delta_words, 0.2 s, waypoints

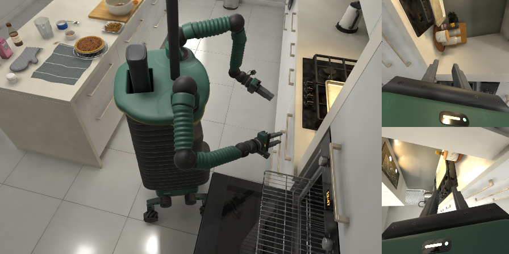R 466 1160 880, 83 27 49, -3 89 -45, 35. L 478 1157 1179, 80 27 -54, -1 -89 -46, 36. Base. Camera 2273, 1 77 63, 100 -1 0

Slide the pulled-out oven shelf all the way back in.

R left 22 up 1 near 25 tipaway 4 cw 2 tipleft 7 close 2 L right 0 B500500500
